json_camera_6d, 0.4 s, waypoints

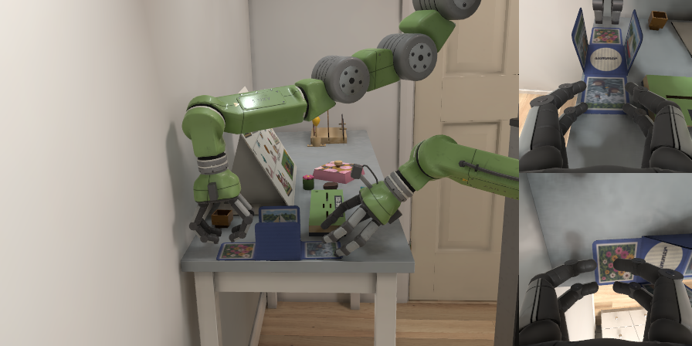R -68 137 1106, 15 95 26, 99 -12 -12, 20, tips 18 -18 130, 18 18 130, -18 18 131, -18 -18 131. L 150 129 1086, -74 63 24, 8 -28 96, 55, tips 18 36 147, 18 -36 147, -18 -36 146, -18 36 146. Base. Camera 457, -5 -96 -27
{"right": {"position": [-0.068, 0.137, 1.106], "rotation": [0.083, -0.273, 0.958, 0.986, -0.120, -0.120], "gripper": 0.020, "thumb": [0.018, -0.018, 0.130], "index": [0.018, 0.018, 0.130], "middle": [-0.018, 0.018, 0.131], "ring": [-0.018, -0.018, 0.131]}, "left": {"position": [0.150, 0.129, 1.086], "rotation": [-0.667, -0.728, -0.158, 0.075, -0.278, 0.958], "gripper": 0.055, "thumb": [0.018, 0.036, 0.147], "index": [0.018, -0.036, 0.147], "middle": [-0.018, -0.036, 0.146], "ring": [-0.018, 0.036, 0.146]}, "base": [0.000, 0.000, 0.000]}

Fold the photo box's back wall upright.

{"right": {"position": [-0.072, 0.153, 1.110], "rotation": [0.075, -0.273, 0.959, 0.986, -0.123, -0.112], "gripper": 0.020, "thumb": [0.018, -0.018, 0.131], "index": [0.018, 0.017, 0.130], "middle": [-0.018, 0.018, 0.131], "ring": [-0.018, -0.018, 0.131]}, "left": {"position": [0.150, 0.133, 1.087], "rotation": [-0.672, -0.723, -0.158, 0.075, -0.279, 0.957], "gripper": 0.055, "thumb": [0.018, 0.036, 0.147], "index": [0.018, -0.036, 0.147], "middle": [-0.018, -0.037, 0.146], "ring": [-0.018, 0.036, 0.147]}, "base": [0.000, 0.000, 0.000]}
